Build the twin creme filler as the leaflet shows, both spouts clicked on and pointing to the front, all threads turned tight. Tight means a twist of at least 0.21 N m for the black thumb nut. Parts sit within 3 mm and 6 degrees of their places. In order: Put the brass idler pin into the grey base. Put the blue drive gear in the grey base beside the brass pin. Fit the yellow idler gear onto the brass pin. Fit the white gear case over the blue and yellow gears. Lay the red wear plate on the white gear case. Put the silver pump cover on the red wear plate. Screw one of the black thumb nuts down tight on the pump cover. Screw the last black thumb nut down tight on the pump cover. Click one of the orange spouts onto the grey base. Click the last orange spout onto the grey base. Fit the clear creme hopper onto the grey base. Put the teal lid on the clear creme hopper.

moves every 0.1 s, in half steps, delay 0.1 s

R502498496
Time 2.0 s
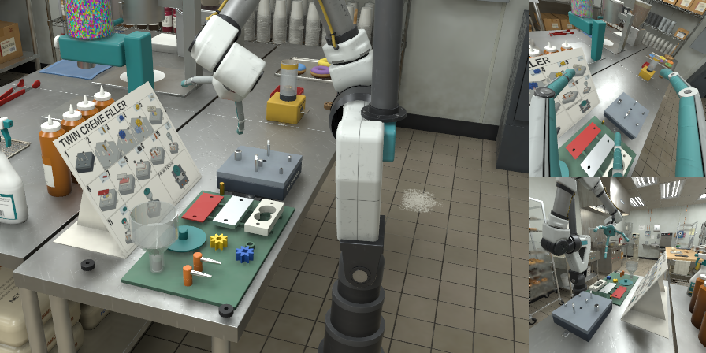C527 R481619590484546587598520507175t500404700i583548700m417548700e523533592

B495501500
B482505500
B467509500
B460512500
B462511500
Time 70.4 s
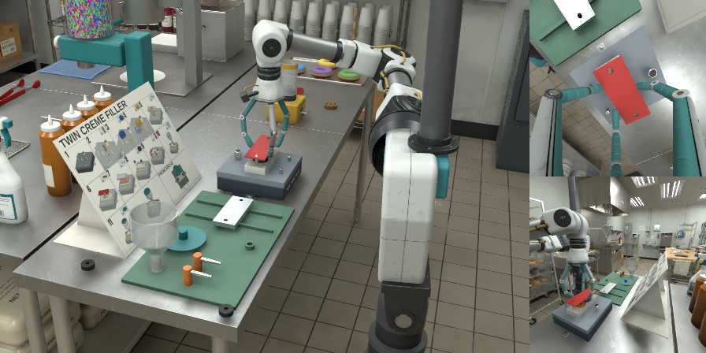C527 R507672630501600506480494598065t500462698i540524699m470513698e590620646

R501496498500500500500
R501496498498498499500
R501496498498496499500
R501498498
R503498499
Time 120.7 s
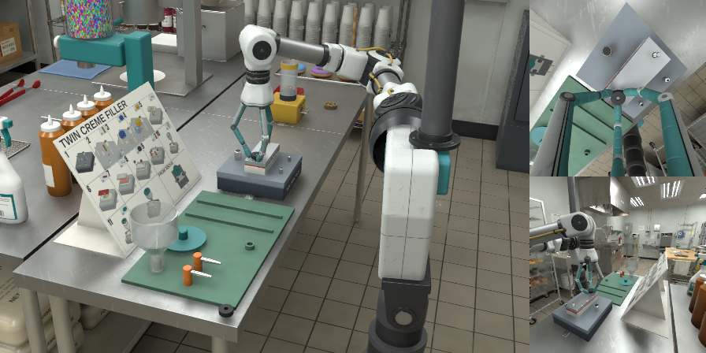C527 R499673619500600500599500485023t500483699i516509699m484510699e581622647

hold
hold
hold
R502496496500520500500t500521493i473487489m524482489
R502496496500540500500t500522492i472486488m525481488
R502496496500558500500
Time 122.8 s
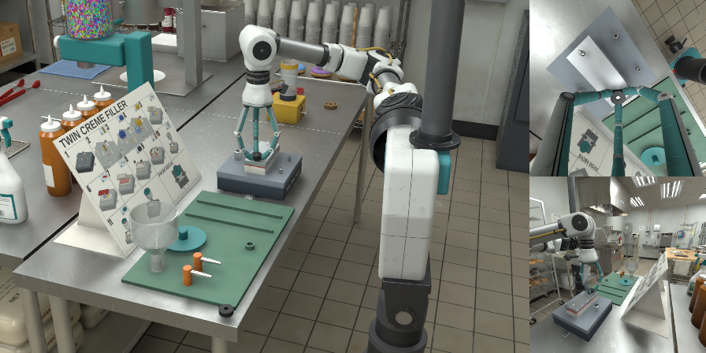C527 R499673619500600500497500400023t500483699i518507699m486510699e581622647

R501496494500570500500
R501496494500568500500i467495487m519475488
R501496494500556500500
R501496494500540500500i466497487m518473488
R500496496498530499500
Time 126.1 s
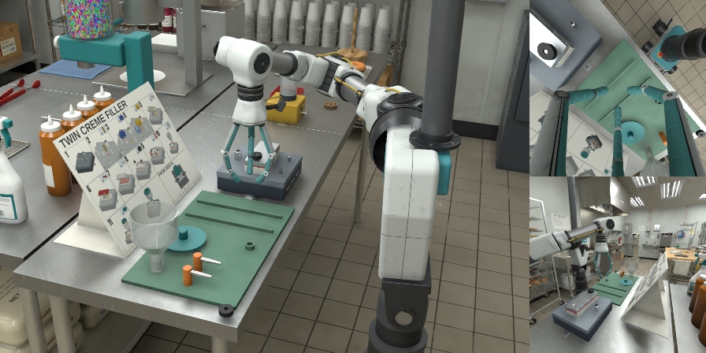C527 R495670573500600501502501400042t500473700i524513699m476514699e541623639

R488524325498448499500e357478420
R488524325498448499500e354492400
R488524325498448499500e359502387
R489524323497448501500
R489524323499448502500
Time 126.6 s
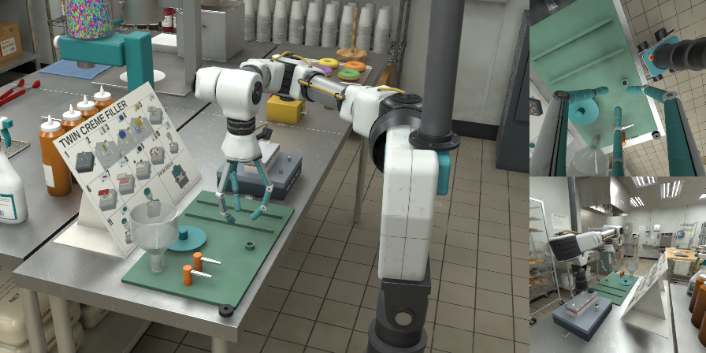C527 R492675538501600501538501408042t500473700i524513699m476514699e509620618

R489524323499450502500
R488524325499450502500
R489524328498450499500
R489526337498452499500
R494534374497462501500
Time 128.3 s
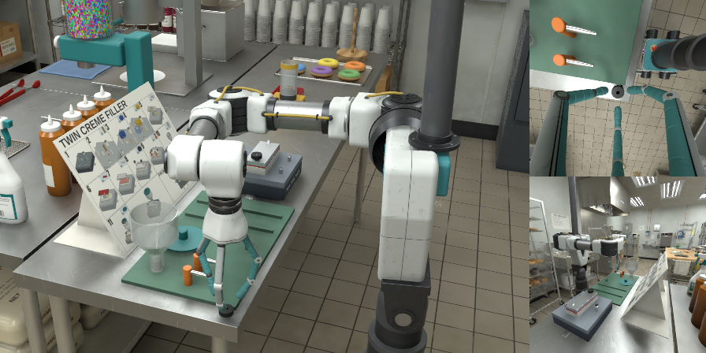C527 R487688489500600500578500438042t500473700i524513699m476514699e485626576

R502540496500506500500
R501538498500504500500
R501526498
hold
hold
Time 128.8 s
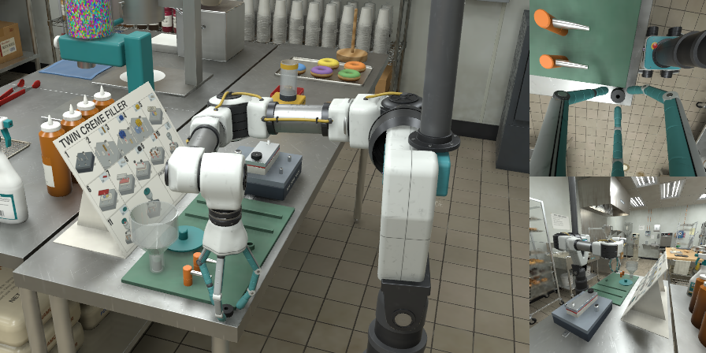C527 R487694488500600500576500435042t500473700i524513699m476514699e486629577

Rt500503500i498499500m502499500
Rt500505500i496498500m504497500
Rt500505500i496498500
Rt500505500i496498500m504498500
Rt500505500i496498500m504498500
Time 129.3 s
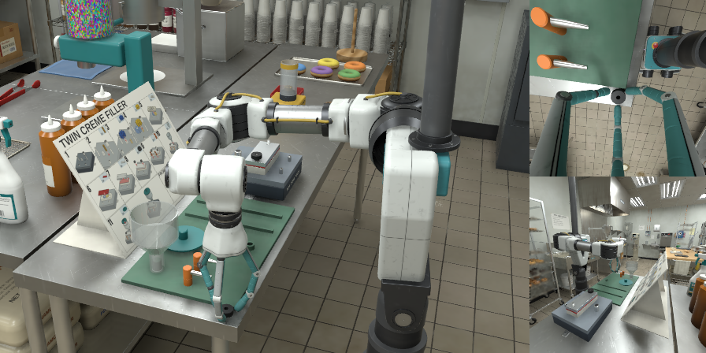C527 R487695489500600500576500435033t500478700i520512699m480511699e486629577

Rt500505500i496498500m504498500
Rt500505500i496497500m504498500
Rt500502499i498499499m501499499
Rt500505498i493495498m507496498
Rt500509496i488492495m512493495
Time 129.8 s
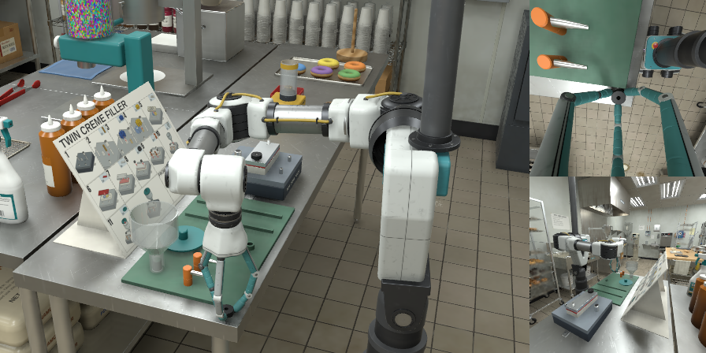C527 R487695489500600500576500435026t500482700i518511700m483510699e486629577

Rt500511496i485491495m514491495
Rm513492495
Rt500510497
hold
hold
R503472504500498500500
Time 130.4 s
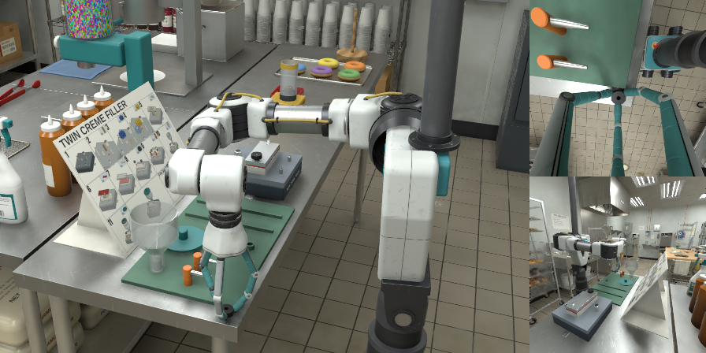C527 R487695489500600500576500435024t500483699i517510699m484510699e486629577

R505446516500490500500
R510434558500466500500
R516440604500438500500
R520454643500418500500
R522462660500406500500
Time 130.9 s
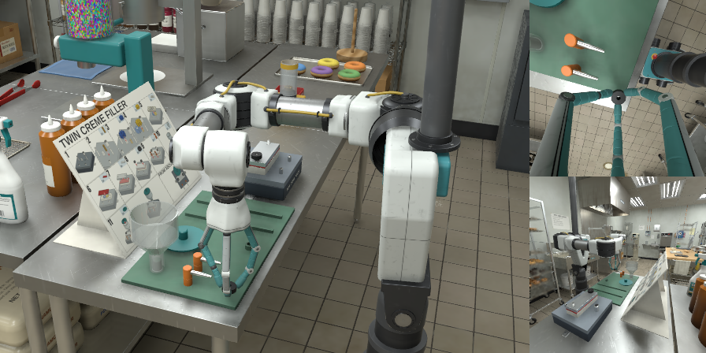C527 R489685502500600499591500459024t500483699i517510699m484510699e490624591

R524468666503402499500
R525470666503400499500
R525472666503400499500
R524472666503400499500
R524472666503400499500
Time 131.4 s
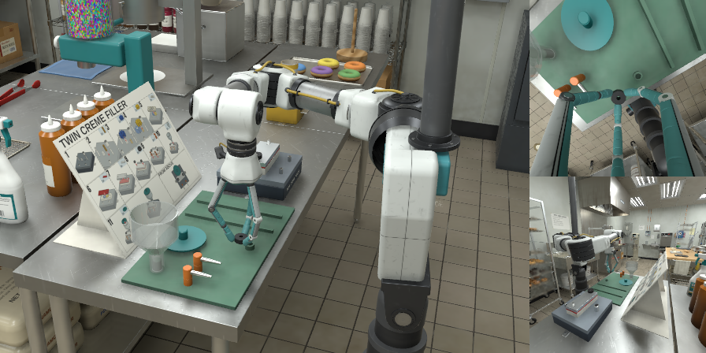C527 R494679537499600499597501526024t500483699i517510699m484510699e513623622

R524470666503400499500
R524470666501400498500
R525470666501400498500e679488586
R525470666503400499500e682482572
R524470666502400501500
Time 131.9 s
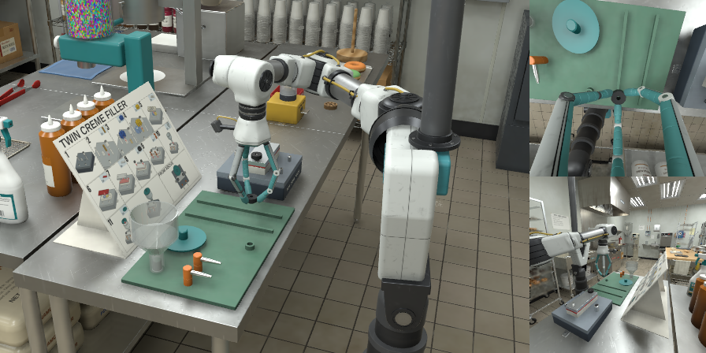C527 R498673572500600499557500582024t500483699i517510699m484510699e548621642

R524470666502398501500
R523470667500398500500
R523470667500398500500
R525470668502400501500
R523470667502400501500
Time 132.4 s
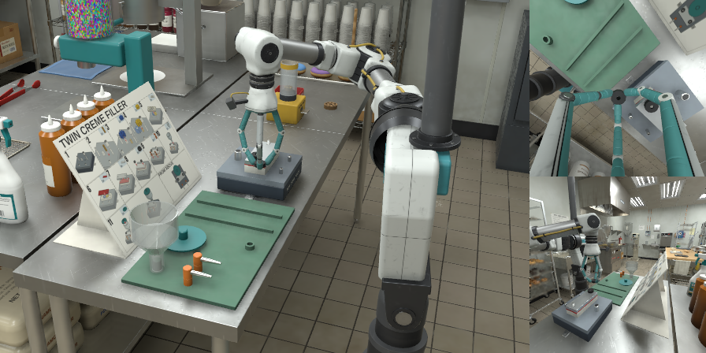C527 R503668607500600499490501600024t500483699i517510699m484510699e578619647

R524470666502400501500
R523470663503400499500
R523476654503406499500
R517496619503428499500
R513518576502452501500
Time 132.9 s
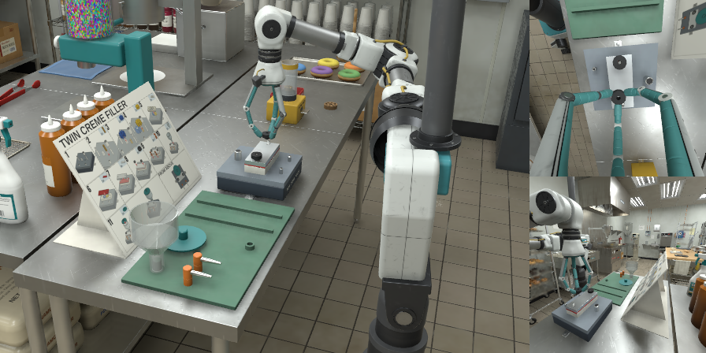C527 R508663639500600499432501573024t500483699i517510699m484510699e592617646

R506524535502474501500
R503518511
R502508501
hold
R502500496502500501500
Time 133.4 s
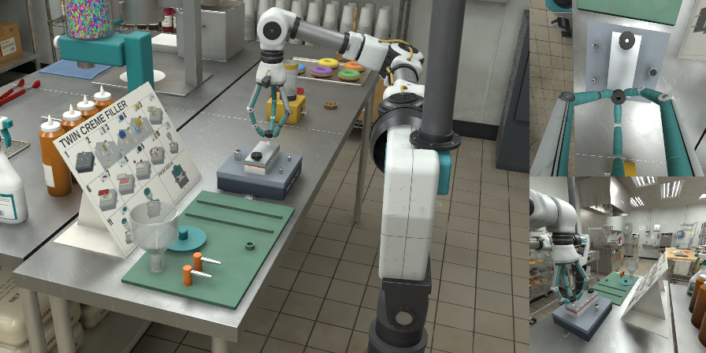C527 R508667644500600500424500565024t500483699i517510699m484510699e594617646

Rt500509498i485491494
hold
hold
R499498497
R500502496
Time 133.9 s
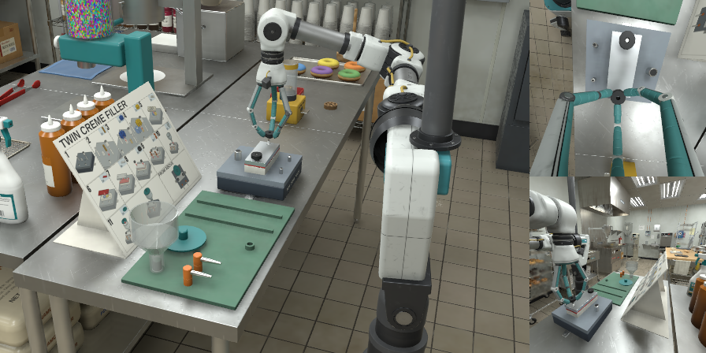C527 R508667644500600500424500565024t500482699i516510699m484509699e595617646

R500506496499500502500
R502508496
R502508496
R502508496
R502508496
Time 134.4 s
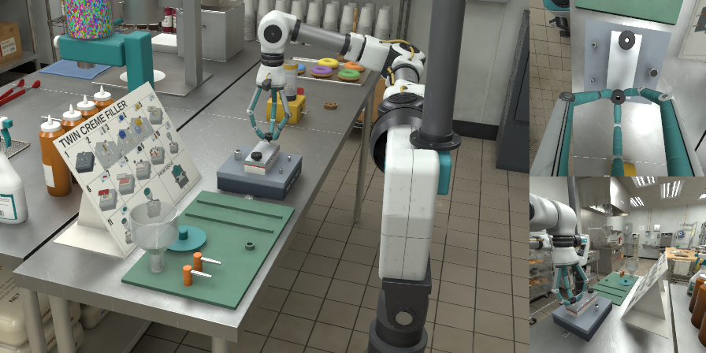C527 R508669644499600500424500565024t500482699i516510699m484509699e595617645

R502508496
R502508496
R502508496
R502508496
hold
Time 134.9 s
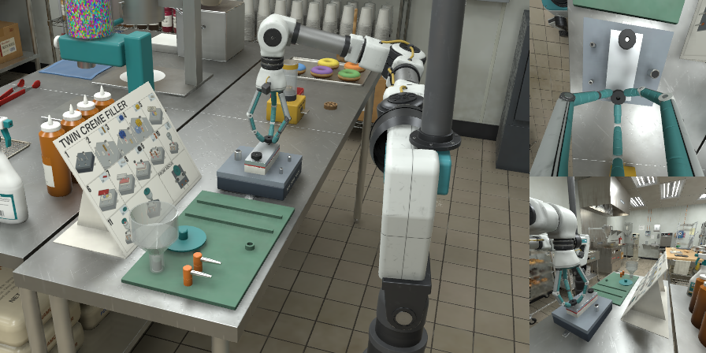C527 R508671644499600500424499565024t500483699i516510699m484509699e596617645

hold
hold
R502500496500546500500t500514495i480487492m521489492
R502500496498592499500t500516495i479486491m523488491
R502500496498628499500i478486491
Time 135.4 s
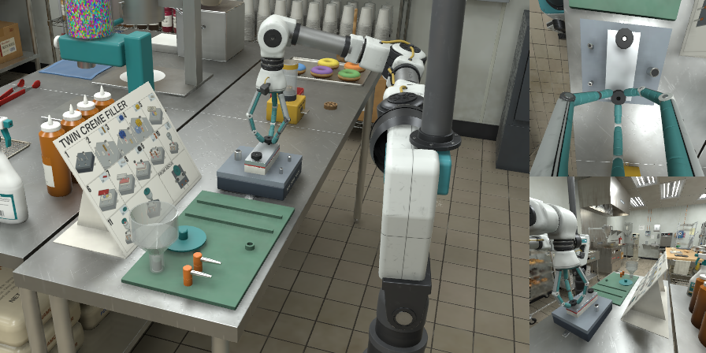C527 R508672644499600500438500578023t500484699i517510699m485511699e596617645

R501500498498642499500i477487491m521486491
R502500496498646499500i476488491
R502500496500648500500e501504503
R504500497500648500500i476489491m520486492
R504500497500648500500
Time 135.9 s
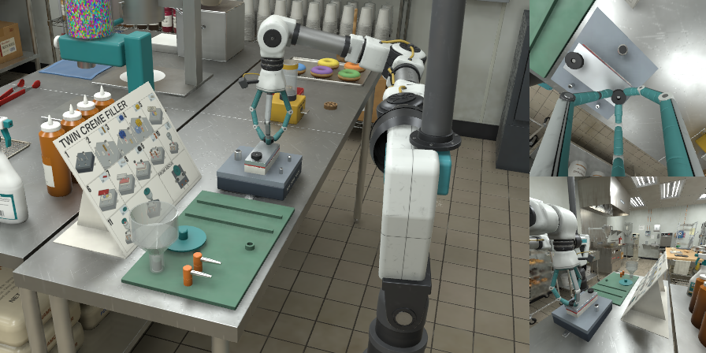C527 R508672644499600500532501595023t500483699i517509699m486510698e596617645

R503500499498648499500
R503500499498650499500
R504500497498650499500
R504500497499650497500i475490490m519486492
R504500497499648497500
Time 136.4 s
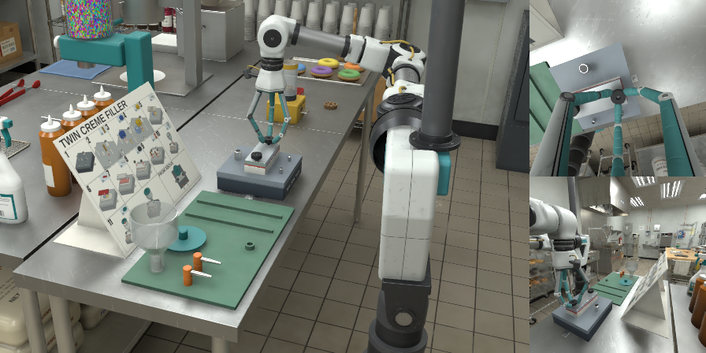C527 R508672644499600500598501520023t500482699i517509699m485509698e596617645

R504500497499648497500
R504500497498648499500
R505500496500648500500i477490491m520488492
R505500496498648499500
R505500496498648499500e502504501
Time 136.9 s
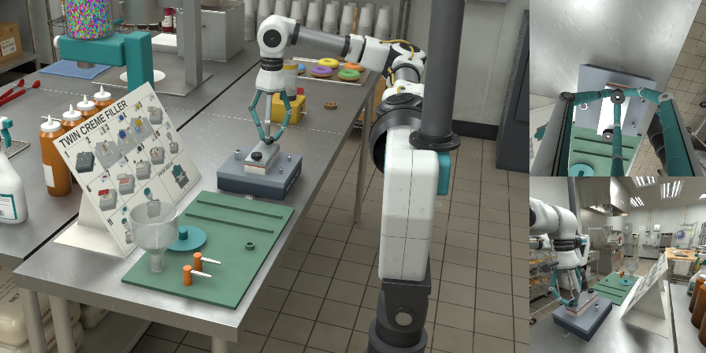C527 R508672644499600500568501426023t500482699i516509698m484508699e596617645

R505500496498648499500
R505500496499648497500
R505500496499648497500
R505500496498650499500t500517494i479489492m522489491
R505500496498650499500
